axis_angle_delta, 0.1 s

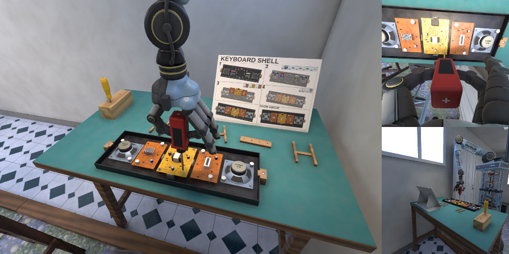R 423 -179 191, 1 -1 -100, 22 -98 1, 35, tips 0 -31 157, 30 96 176, 0 28 160, -30 96 176. Base. Camera 87 -413 523, 69 41 -60, 48 -88 -4

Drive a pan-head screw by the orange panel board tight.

position: 0.0 -0.1 -0.2; rotation: -0.52 -0.28 0.81 0.1; gripper: 2.0; thumb: 0.0 1.6 -0.7; index: 0.0 0.0 0.0; middle: 0.0 -2.5 -1.3; ring: 0.0 0.0 0.0
base: 0.0 0.0 0.0
